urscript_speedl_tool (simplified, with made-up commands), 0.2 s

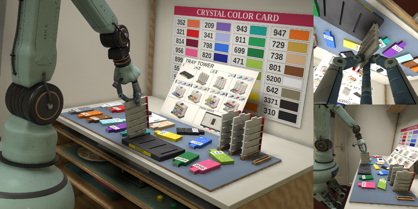R -62 357 1362, 29 92 26, -66 0 75, 1, tips 0 -10 146, 6 5 143, -4 5 145. Base. Camera 527, 1 26 97, 100 -5 0

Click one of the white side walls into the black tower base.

speedl(in_tool([0.007, 0.002, 0.021, 0.00, 0.00, 0.00]), a=5)
rq_move(199)
set_thumb([0.000, 0.000, 0.000])
set_index([0.000, 0.000, 0.000])
set_middle([0.000, 0.000, 0.000])
set_base([0.000, 0.000, 0.00])
